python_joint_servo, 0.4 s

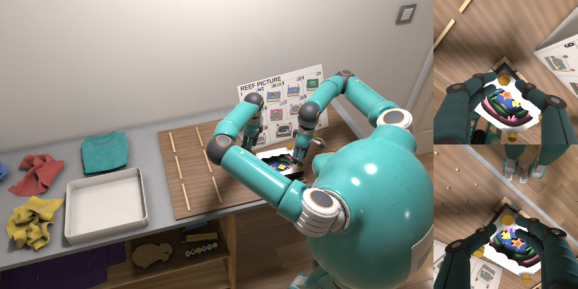R joints 84 51 -60 136 91 -97 0, 289 -98 132, -2 0 -100, -20 98 1, 31, tips 0 -24 146, 12 24 146, -12 23 146. L joints 105 33 -82 86 -83 83 -1, 473 -11 134, 0 0 -100, 26 -97 0, 31, tips 0 24 146, 12 -23 147, -12 -23 147. Torso joints 468. Base. Camera -181 785 1174, 52 -48 -71, -70 -71 -4
right.servo_j([1.459, 0.891, -1.055, 2.378, 1.582, -1.696, 0.007])
right.gripper.move(0.031)
right.move_thumb(0.000, -0.024, 0.146)
right.move_index(0.012, 0.024, 0.146)
right.move_middle(-0.012, 0.023, 0.146)
left.servo_j([1.838, 0.574, -1.429, 1.494, -1.441, 1.449, -0.015])
left.gripper.move(0.031)
left.move_thumb(0.000, 0.024, 0.146)
left.move_index(0.012, -0.023, 0.147)
left.move_middle(-0.012, -0.023, 0.147)
torso.move(0.468)
base.move(0.000, 0.000, 0.000)

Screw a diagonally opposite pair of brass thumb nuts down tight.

right.servo_j([1.461, 0.889, -1.064, 2.367, 1.582, -1.689, -0.672])
right.gripper.move(0.030)
left.servo_j([1.849, 0.577, -1.452, 1.487, -1.419, 1.430, 0.651])
left.gripper.move(0.030)
left.move_index(0.012, -0.024, 0.147)
left.move_middle(-0.012, -0.024, 0.147)
